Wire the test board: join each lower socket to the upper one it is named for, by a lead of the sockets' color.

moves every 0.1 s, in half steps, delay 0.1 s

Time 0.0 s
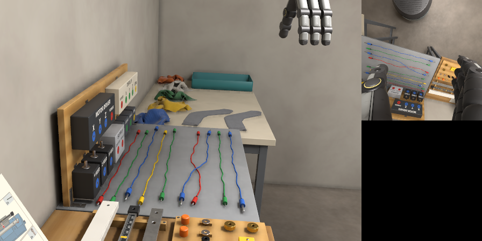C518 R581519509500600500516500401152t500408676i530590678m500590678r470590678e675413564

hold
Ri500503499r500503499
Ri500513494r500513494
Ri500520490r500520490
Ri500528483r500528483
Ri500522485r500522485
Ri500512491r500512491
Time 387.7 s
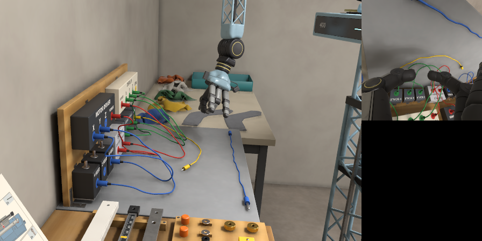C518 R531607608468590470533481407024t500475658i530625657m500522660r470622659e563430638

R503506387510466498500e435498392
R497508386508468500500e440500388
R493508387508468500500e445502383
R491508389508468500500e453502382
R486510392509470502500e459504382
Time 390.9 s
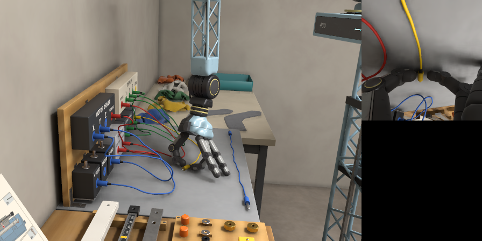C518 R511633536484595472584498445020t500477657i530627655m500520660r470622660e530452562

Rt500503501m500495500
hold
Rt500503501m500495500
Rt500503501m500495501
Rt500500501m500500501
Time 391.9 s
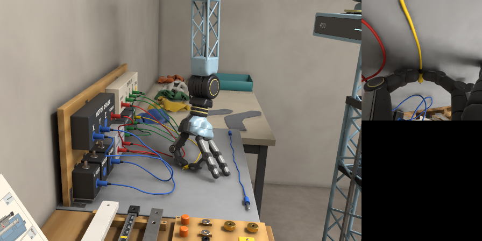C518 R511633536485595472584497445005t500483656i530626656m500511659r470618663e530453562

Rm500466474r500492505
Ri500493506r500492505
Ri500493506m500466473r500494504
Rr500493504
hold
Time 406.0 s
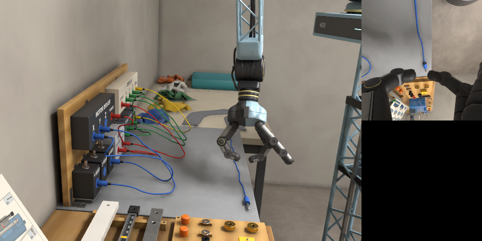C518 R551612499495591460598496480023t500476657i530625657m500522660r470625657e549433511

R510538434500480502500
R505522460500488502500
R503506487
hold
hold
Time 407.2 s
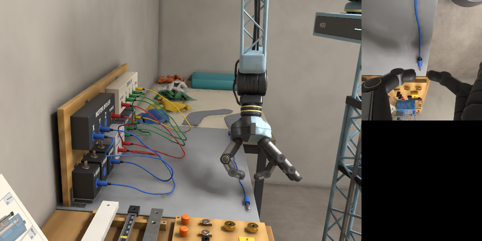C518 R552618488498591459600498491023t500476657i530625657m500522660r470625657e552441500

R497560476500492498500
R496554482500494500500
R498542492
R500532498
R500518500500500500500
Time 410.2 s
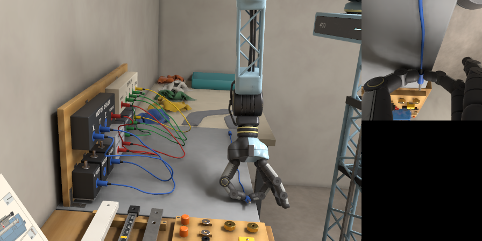C518 R552632483501591459600498498006t500483656i530599675m500512659r470596675e550455497

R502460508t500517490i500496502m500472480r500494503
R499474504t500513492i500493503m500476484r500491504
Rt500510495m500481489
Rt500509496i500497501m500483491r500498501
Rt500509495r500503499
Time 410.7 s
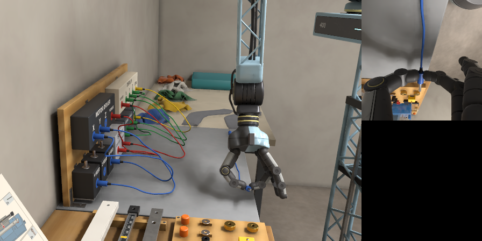C518 R552625485501591459600498498006t500483657i530592678m500512659r470588679e551447499

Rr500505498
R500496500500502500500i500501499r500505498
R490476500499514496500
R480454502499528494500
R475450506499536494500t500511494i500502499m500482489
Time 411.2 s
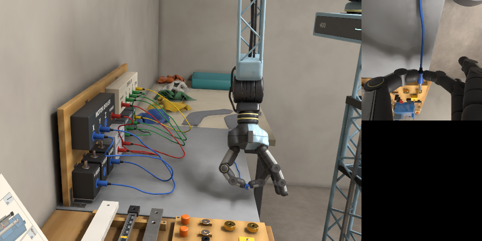C518 R550621485500591459599496490006t500482657i530592677m500512660r470593677e551445500

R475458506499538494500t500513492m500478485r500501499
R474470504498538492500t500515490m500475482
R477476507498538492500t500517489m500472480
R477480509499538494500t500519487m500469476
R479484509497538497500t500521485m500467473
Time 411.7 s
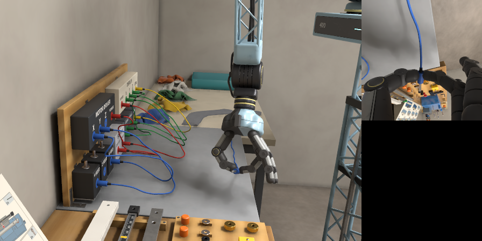C518 R543612486491591460590490457006t500483657i530594676m500512660r470594676e550434508

R477486507497538497500
R477488507497538495500
R477488509497538495500
R478488511495538497500
R477488509495538497500
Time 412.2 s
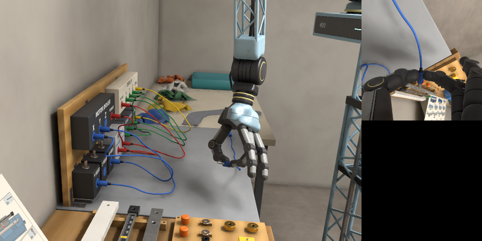C518 R537608489481590462568485429006t500483657i530594676m500512660r470594676e550431511

R479490509495538497500
R477490509495538497500
R479488509496538499500
R477488509496538499500
R479488509496538499500
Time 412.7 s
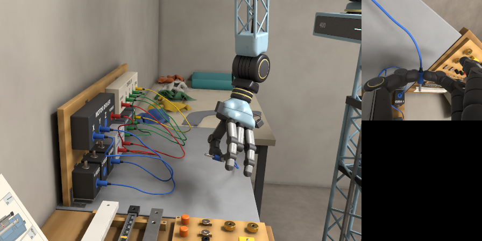C518 R531606491470589467539479410006t500483657i530594676m500512660r470594676e551429512

R477488509496538499500
R479490509496534499500
R487494505498522498500
hold
Rt500520487m500468475
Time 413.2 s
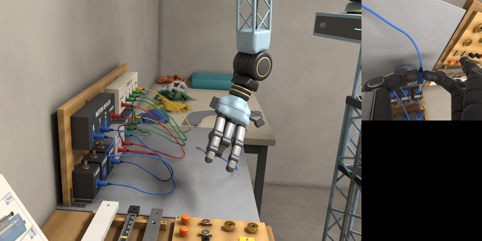C518 R526603493463589473512476404006t500483657i530594676m500512660r470594676e553426511

Rt500517489i500496502m500472480r500496502
R500502500498500500500t500514491i500492503m500476484r500492503
R496512499487502495500t500511494m500481488e466518549
R490524500473506488500t500509495i500498501m500484490r500498501e440536589
R486530503464506486500t500510494i500504499m500482489r500503499e432552606
R488532501462504486500t500513492i500505498m500478486r500505498e436560607
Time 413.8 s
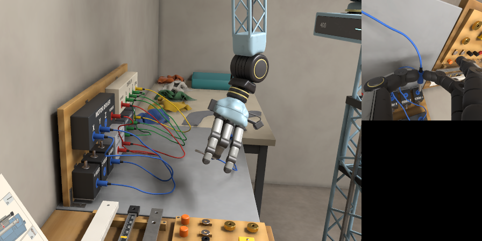C518 R526606492465587466509467406006t500482657i530587679m500512660r470587679e547430519

R489532496462502488500t500515491i500504498m500475483r500505498e441566603
R485532497462502488500t500517489i500503498m500472480e449572600
R474532502462502488500t500519487m500469476e452580615
R466532504463502490500t500521485i500502499m500467473
R454526506472502492500
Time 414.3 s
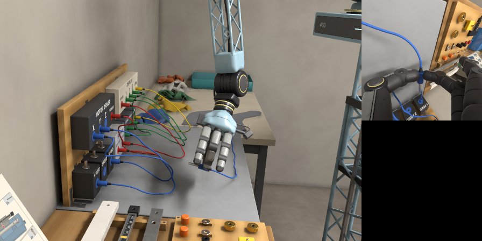C518 R521614492473576440501438421006t500483657i530593676m500512660r470593677e533447545

R444518506482500494500t500523485m500465472r500501500
R437510504491500496500
R437508504495500497500t500522486m500466474
R438508506t500519488i500496502m500470478r500496501
R440508505498500498500t500516490i500492503m500474482r500494502
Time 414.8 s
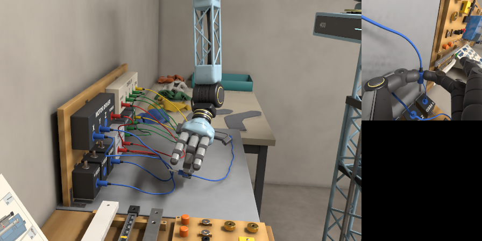C518 R507619493476567430496427431006t500483657i530594676m500512660r470594677e528459563

R442506507t500513493m500478487r500494502
R444506506500502498500t500512494i500498501m500480488r500498501
R444504506i500503499r500502499
R444504508i500505498m500480488r500504499
R447504510500502502500
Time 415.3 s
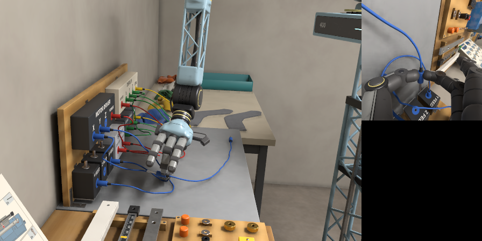C518 R491621494477567430495427432006t500483658i530589678m500512660r470589678e528463566

R449504510i500504499r500503499
R448504508
R448504508500502500500
R446502508
R450502507
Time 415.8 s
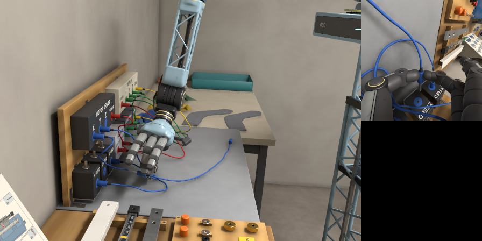C518 R477622497476567430494427432006t500483658i530594677m500512661r470593677e527467566

R470502505
hold
R500498500
hold
hold
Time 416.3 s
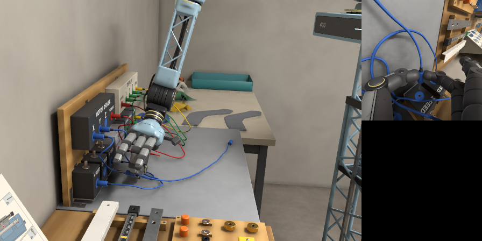C518 R470622498475567430494427432006t500483658i530594677m500512661r470593677e527469565

R484502500496500499500
R469504499491500498500
R465506500491500498500
R469502501494500499500t500514492m500476485r500501499
R478500501t500517490i500500499m500473482
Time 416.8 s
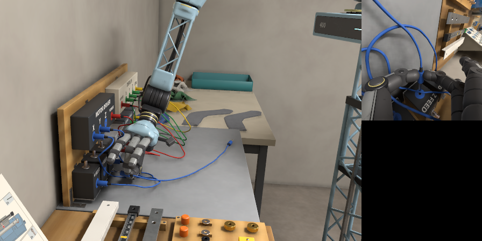C518 R465623497476564427493424435006t500483658i530594677m500512661r470593677e527473565

R484498502t500519488m500470478
R484498502t500521486m500467475
R486498501t500523484i500501500m500464471
R491496504t500524483m500463469
R495492507
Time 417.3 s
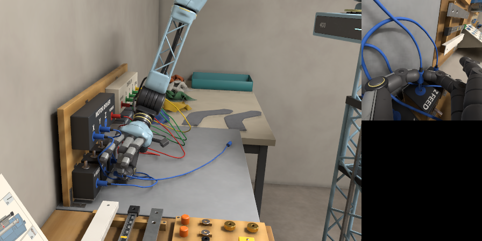C518 R461623497475563426493423437005t500483658i530594676m500512661r470594676e527476565

R496490509
R494492510
R494492510
hold
hold
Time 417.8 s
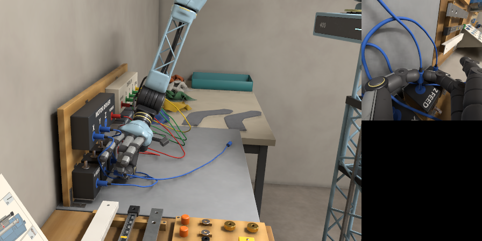C518 R461623498475562426492423437005t500483658i530595676m500511661r470594676e527476566

hold
hold
hold
R497496503
R500498502500498500500
R502496502498496498500
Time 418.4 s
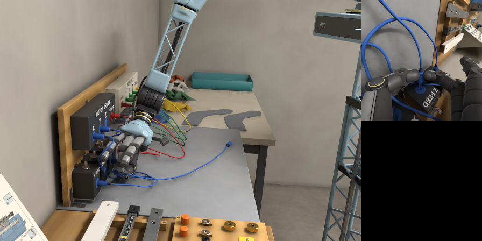C518 R462622498476562426492423437005t500483658i530595676m500511661r470594676e527475566

R504496501495494497500
R504498499497494497500e501504504
hold
R498498502
hold
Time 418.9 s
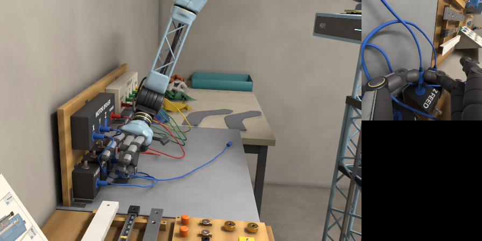C518 R463622498478561424492421439005t500483658i530595676m500511661r470594676e527477567

hold
R498500500
R500500498
hold
R498498498
R494498501
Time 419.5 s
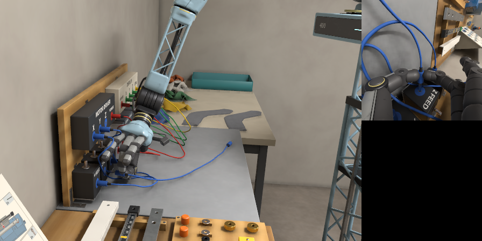C518 R463622498478561423492421439005t500483658i530595676m500511661r470594676e527477567

R490498502
R488498503
R488498503
R490498502
hold
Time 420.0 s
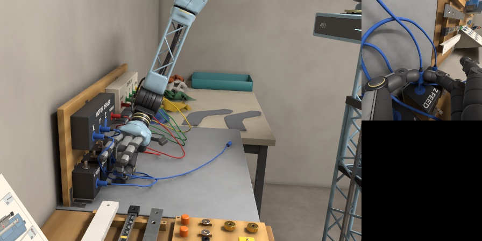C518 R461623498478560423492421440005t500483658i530595676m500511661r470594676e527478566

hold
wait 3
R491496504
R487496505
R485496505
R485494505
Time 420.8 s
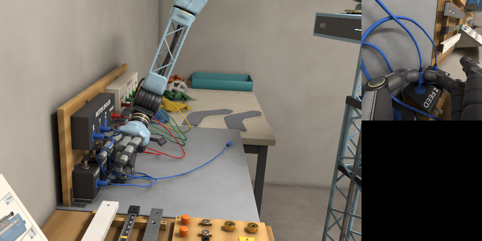C518 R460623498478560423492421440005t500483658i530595676m500512661r470594676e527479566

R485494505
hold
hold
R491492506505500503500t500522485i500499500m500466473r500499501
R494492508506504507500t500519488i500498501m500470478
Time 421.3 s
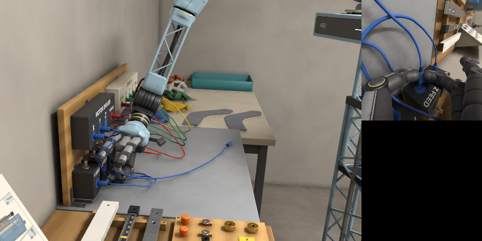C518 R460623498477560423492420440005t500483658i530595676m500512661r470594676e527479566

R494492510506508509500t500516491m500474483
R494490510508510510500t500515492m500477485
R492490508509512512500t500514492i500501500m500478486
R489494505509512512500t500513492m500479486
R491496504508508506500t500513493m500480487r500501499
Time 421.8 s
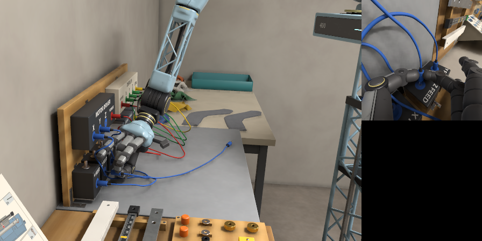C518 R459622499464561429492422438006t500482659i530593677m500512662r470594677e527475571

Rm500480488
R494496501504498501500t500512493m500481488
hold
hold
Rm500482488
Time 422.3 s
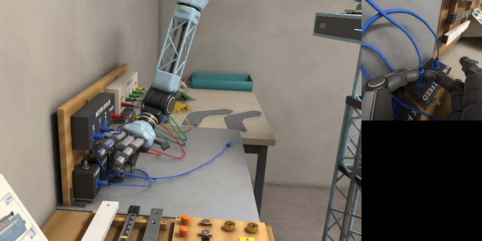C518 R458622499460561432492423436007t500482659i530594677m500512662r470594676e527474571

hold
Rt500511494i500500499m500482489
R498498500500500500500t500508495i500508496m500488491r500508496
R500500502t500501498i500520488m500499496r500520489
Rt500496499i500528482m500507498r500524486
R502498500t500495499i500522485m500508498r500521486
R514498499t500495500i500512491m500508500r500517486
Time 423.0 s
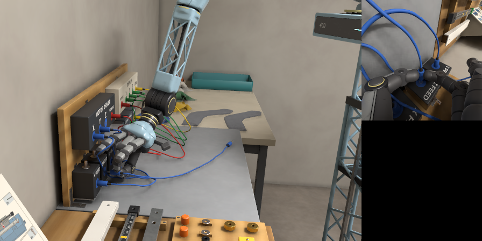C518 R458622499459560431492423437009t500482658i530612667m500514660r470612667e527475572

R522498497504500501500t500496500i500505496m500504500r500512489e501486506
R520500498510506508500t500497500m500501500r500509491e501486504
R513504495515512513500i500501499r500508492e500482473
R506508492518514516500t500499500m500499500r500503496e500480436
R502508491520514518500t500501500r500500499e502480409
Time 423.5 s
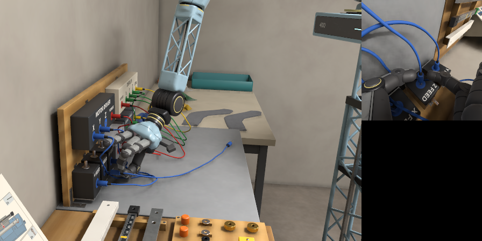C518 R462622499453562437493426433021t500476657i530625657m500521660r470630652e527472570

R501506496516512515500r500496504e504486417
R500502500510508508500r500498502
Rr500498502
Rr500497503
R502502500
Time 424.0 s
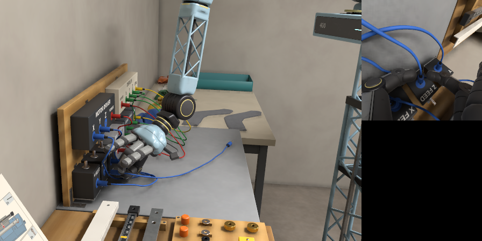C518 R462623498443563448494433426020t500477657i530625657m500520660r470627654e527469556

hold
hold
R502500500
hold
hold
